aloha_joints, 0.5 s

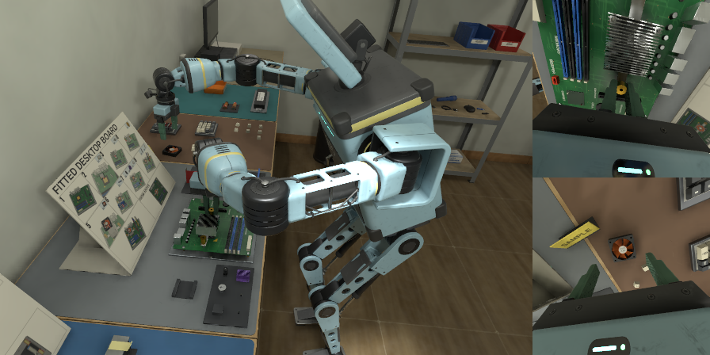R joints 118 36 -100 50 -83 85 -143, 652 -378 98, -1 0 -100, -40 -92 1, 82. L joints 112 21 -96 94 86 -83 -30, 495 57 55, 0 0 -100, 97 -25 0, 15. Torso joints 416. Base. Camera 491 896 764, -15 -81 -57, -99 14 7
[1.954, 0.361, -1.672, 1.645, 1.502, -1.451, -0.529, 0.14, 2.059, 0.621, -1.748, 0.871, -1.449, 1.480, -2.493, 0.75, 0.416, 0.000, 0.000, 0.000]

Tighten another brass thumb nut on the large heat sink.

[1.968, 0.361, -1.690, 1.647, 1.509, -1.438, -1.238, 0.00, 2.059, 0.620, -1.748, 0.870, -1.449, 1.480, -2.492, 0.75, 0.415, 0.000, 0.000, 0.000]
